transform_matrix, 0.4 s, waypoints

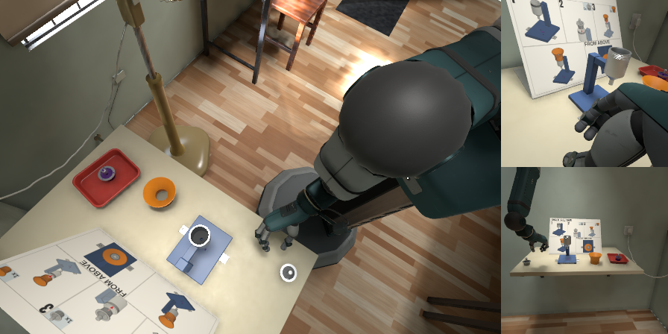R 381 174 107, 12 52 -84, 98 -21 0, 28, tips 15 26 125, 21 68 125, 4 68 125. Base. Camera 531 220 787, -18 -36 -92, -97 20 11
matrix: 0.181 0.977 0.115 0.381 0.825 -0.215 0.523 0.174 0.536 0.000 -0.844 0.107; gripper: 0.028; thumb: 0.015 0.026 0.125; index: 0.021 0.068 0.125; middle: 0.004 0.068 0.125
base: 0.000 0.000 0.000

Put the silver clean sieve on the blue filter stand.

matrix: 0.054 0.998 0.038 0.344 0.844 -0.066 0.532 0.216 0.534 0.003 -0.846 0.091; gripper: 0.029; thumb: 0.015 0.025 0.125; index: 0.021 0.069 0.125
base: 0.000 0.000 -0.001
